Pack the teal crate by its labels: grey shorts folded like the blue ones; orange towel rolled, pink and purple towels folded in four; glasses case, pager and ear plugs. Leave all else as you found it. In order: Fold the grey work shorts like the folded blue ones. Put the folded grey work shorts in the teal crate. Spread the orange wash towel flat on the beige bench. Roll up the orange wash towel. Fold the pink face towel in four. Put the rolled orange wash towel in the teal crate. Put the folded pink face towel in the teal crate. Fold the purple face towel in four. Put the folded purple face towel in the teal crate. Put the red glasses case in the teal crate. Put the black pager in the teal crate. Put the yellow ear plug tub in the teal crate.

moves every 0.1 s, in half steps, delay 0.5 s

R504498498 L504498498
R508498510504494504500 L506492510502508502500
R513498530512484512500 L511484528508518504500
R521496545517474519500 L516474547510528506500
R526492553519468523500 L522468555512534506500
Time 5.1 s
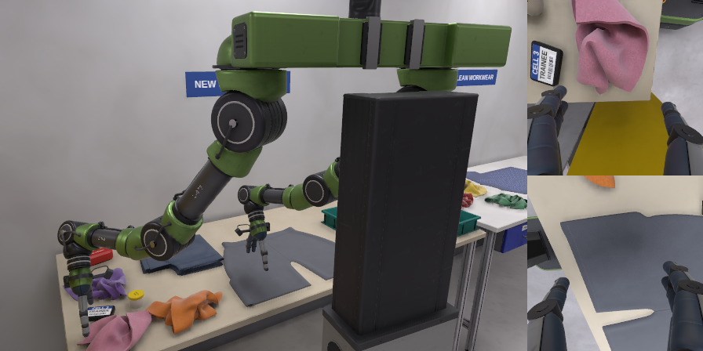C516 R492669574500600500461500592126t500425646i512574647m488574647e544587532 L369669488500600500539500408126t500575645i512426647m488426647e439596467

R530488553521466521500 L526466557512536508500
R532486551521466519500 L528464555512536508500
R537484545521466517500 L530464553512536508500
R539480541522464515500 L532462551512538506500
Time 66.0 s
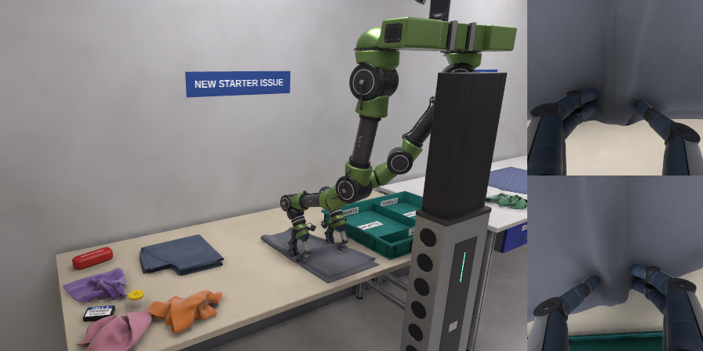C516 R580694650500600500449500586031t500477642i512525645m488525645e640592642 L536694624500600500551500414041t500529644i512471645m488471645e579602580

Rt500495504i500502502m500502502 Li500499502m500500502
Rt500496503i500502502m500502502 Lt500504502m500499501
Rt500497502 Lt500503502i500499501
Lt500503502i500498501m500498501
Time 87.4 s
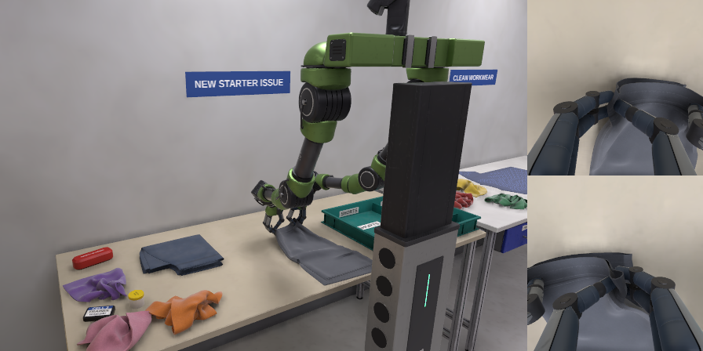C516 R536684687487599509585507552000t500496640i512508644m488507643e610606625 L509684671499599516586493550000t500506640i512490644m488490644e526606575

R510496498t500480505i500515502m500516503 L502502496
R512490498t500485506i500510503m500511503
R512490498t500480504i500517502m500517502
R512490498t500494501i500506501m500506501
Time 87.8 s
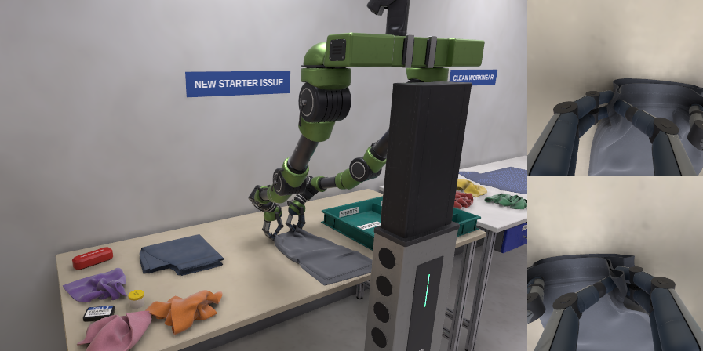C516 R535692687493600498586507551000t500495640i512508644m488507644e601596636 L509693671505600505586493551000t500506640i512490644m488490644e520595589

R514490494t500489500i500511500m500511500
R518490489t500497500i500503500m500503500
R523490483t500490500i500510500m500510500
R525488479t500497500i500503500m500503500
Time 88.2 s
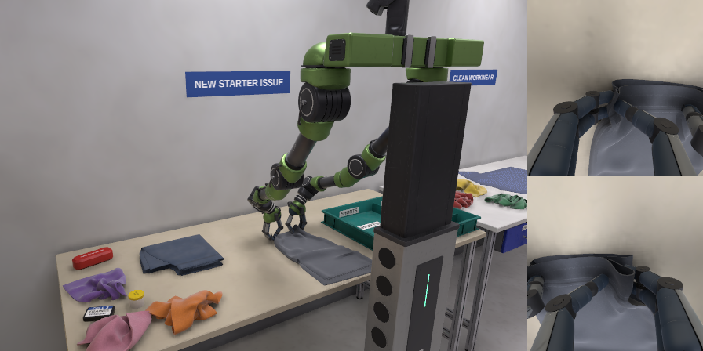C516 R537692687494600496586507551021t500481645i512518646m488518646e602596637 L509694671506600504586493551000t500506640i512490644m488490644e519594591

R527490477t500490500i500510500m500511500
R525490479t500491500i500510500m500510500
R519492485
hold
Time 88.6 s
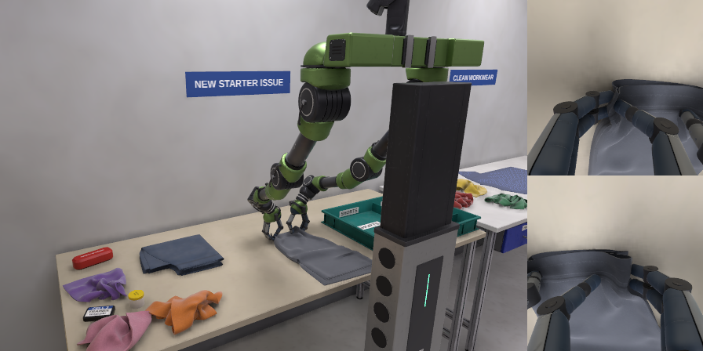C516 R539691686494600496586507551042t500470646i512529647m488529647e605600633 L509694671506600504586493551000t500506640i512490644m488490644e519594591

hold
hold
hold
L502498496
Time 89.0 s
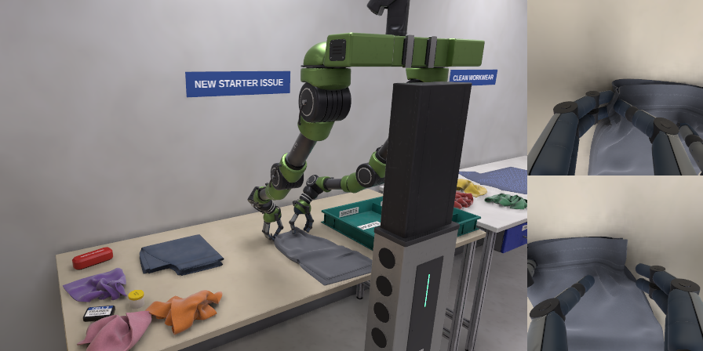C516 R543689683494600497586507551061t500461646i512538647m488538647e609603629 L509694671506600504586493551000t500506640i512490644m488490644e519594591

hold
R500498498
L504496494
hold
R500498496
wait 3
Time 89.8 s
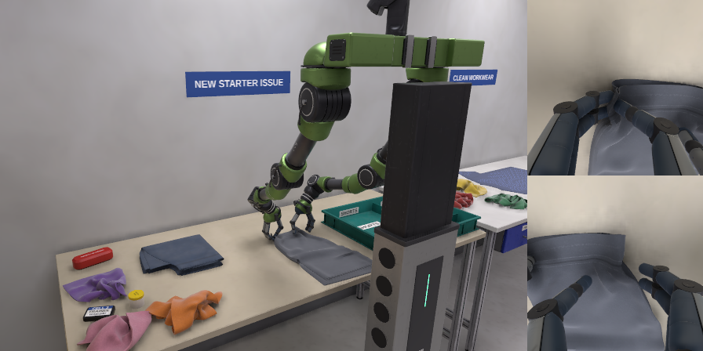C516 R544689682494600496586507551065t500458646i512541647m488541647e610604628 L509694671506600504586493551000t500506640i512490644m488490644e519594591

R496506498
R492514496
R488520494
R488520494
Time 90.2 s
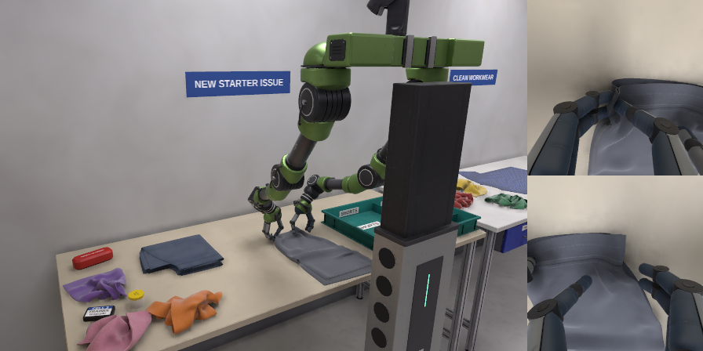C516 R543689682494600496586507551065t500458646i512541647m488541647e610604627 L510694671506600504586493551000t500506640i512490644m488490644e519595590

R492518494
R496514496
R498512496
R500510498t500502500i500497500m500497500
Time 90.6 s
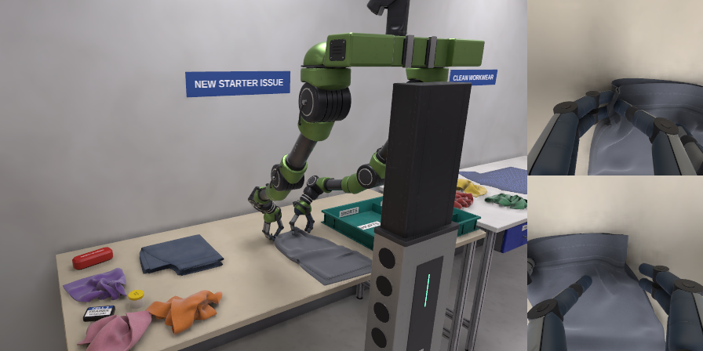C516 R542691682494600496586507551065t500458646i512541647m488541647e609604628 L510694671506600504586493551000t500506640i512490644m488490644e519595590

R498508496t500510499i500493499m500493499
R496508494t500520496i500484498m500484498
R494506492t500532490i500474495m500474495
R494504492t500532488i500472493m500472493
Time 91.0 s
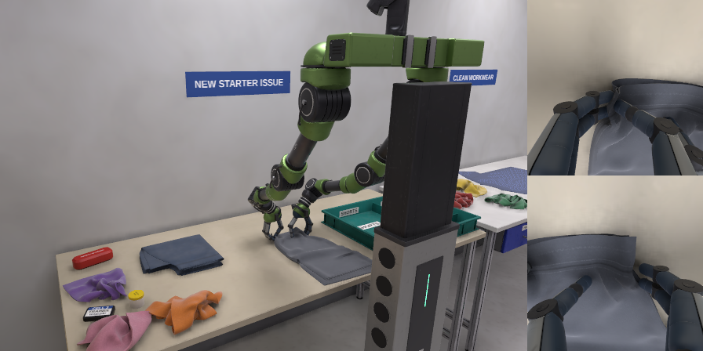C516 R541694682494600496586507551065t500458646i512541647m488541647e607602630 L509694671506600504586493551000t500506640i512490644m488490644e519595590

R494502494t500521493i500481495m500480495
R496498494t500509498i500491499m500490499
R498498494t500500502i500501502m500500502
R498498494t500491505i500509505m500508504
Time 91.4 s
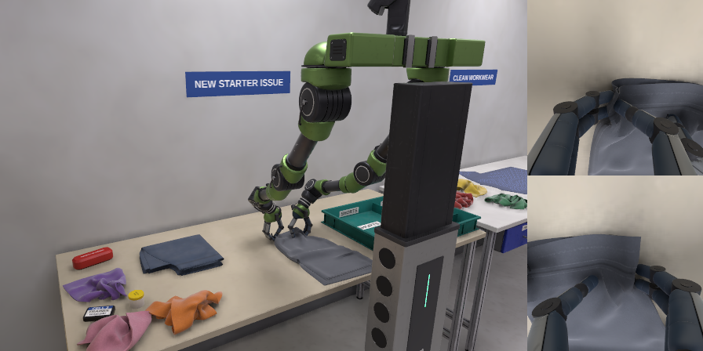C516 R541695681494600497586506551043t500472644i512532645m488532645e606602630 L510693670506600504586493551000t500506640i512490644m488490644e519595590

R496500496t500485506i500514505m500513504
R494500496t500488505i500510504m500509504
R494502494t500491504i500509503m500506502
R494504492t500498502i500503502m500500501
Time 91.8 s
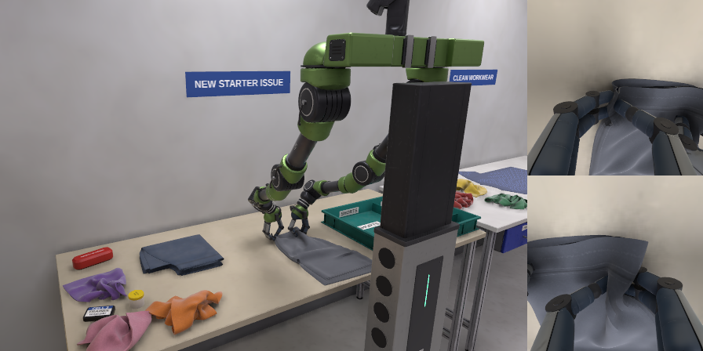C516 R539695680494600496586507551006t500489640i512511642m488513643e606602630 L510694671506600504586493551000t500507640i512490644m488490644e519595590

R494506492t500507498i500496499m500494499
R494506492t500517493i500487496m500486495
R494506492t500526487i500479492m500477491
R494502494t500527485i500478491m500476490
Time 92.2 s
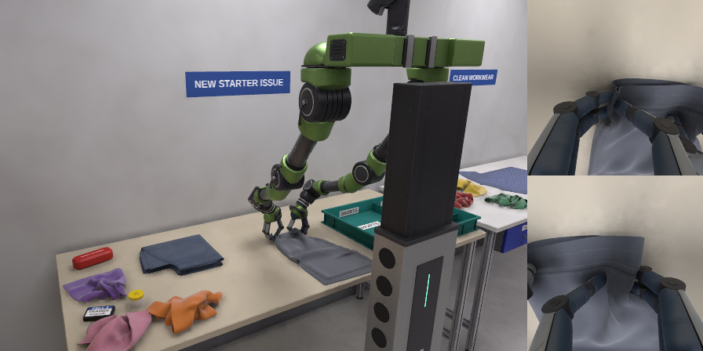C516 R538694680494600497586507551027t500477645i512520646m488522646e605601630 L510693670506600504586493551000t500506640i512490644m488490644e519595590

R494500494t500520489i500482492
R494500492
R494500492m500481492
R494500492t500520489i500482493
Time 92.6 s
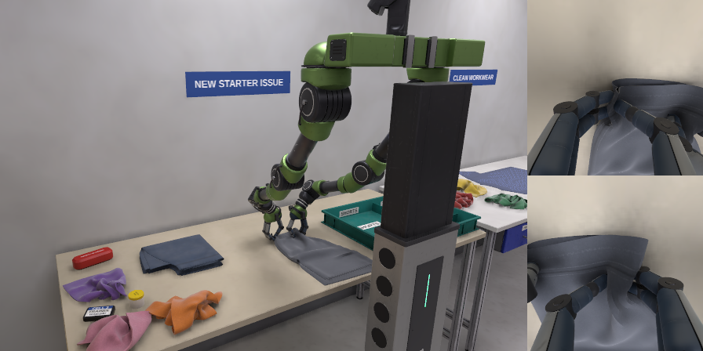C516 R537695679494600496586507551003t500491640i512511643m488513643e604601630 L510694671506600504586493551000t500506640i512490644m488490644e519595590

R494500494
R494500494
Rt500521488
Ri500482491m500481491
